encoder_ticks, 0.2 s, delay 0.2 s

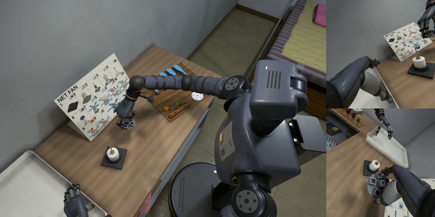R joints 43 36 -33 97 68 -81 -23, 557 -167 177, -1 0 -100, 52 85 -1, 67, tips 15 10 125, 23 99 126, 7 85 125, -10 42 56, -22 42 51. L joints 48 41 -46 64 120 -46 -56, 668 212 151, 17 -54 -82, -67 55 -50, 96, tips 15 12 123, 21 -106 124, 4 -106 125, -12 -107 122, -28 -104 102. Torso joints 723. Base. Camera 358 361 1088, 2 -57 -82, -99 -11 5
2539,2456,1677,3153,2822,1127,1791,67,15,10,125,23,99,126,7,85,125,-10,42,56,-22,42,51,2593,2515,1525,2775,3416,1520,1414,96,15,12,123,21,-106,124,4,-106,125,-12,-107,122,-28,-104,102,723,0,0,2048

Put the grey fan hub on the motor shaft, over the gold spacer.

2671,2300,1606,2992,2827,1099,1707,53,16,26,123,24,94,127,6,76,124,-10,43,56,-22,42,51,2592,2514,1526,2775,3417,1519,1413,96,15,12,123,21,-106,124,4,-106,125,-13,-107,122,-28,-104,102,723,0,0,2048
